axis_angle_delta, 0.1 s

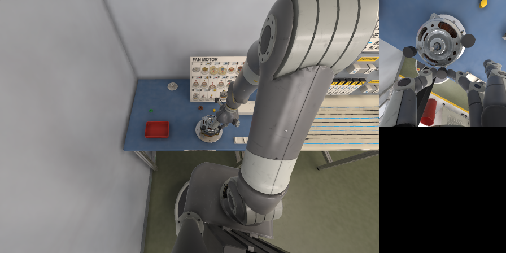R 418 85 138, -7 9 -99, 64 -76 -11, 20, tips 0 -25 176, 30 101 174, 0 19 177, -30 103 173. Base. Camera 4 170 873, 46 10 -88, 21 -98 0

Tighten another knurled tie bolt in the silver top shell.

position: -0.1 -0.1 0.0; rotation: 0.05 0.03 -1.00 28.5; gripper: 0.5; thumb: 0.0 0.5 -0.1; index: 0.0 -0.1 0.0; middle: 0.0 -0.4 -0.1; ring: 0.0 0.1 -0.1
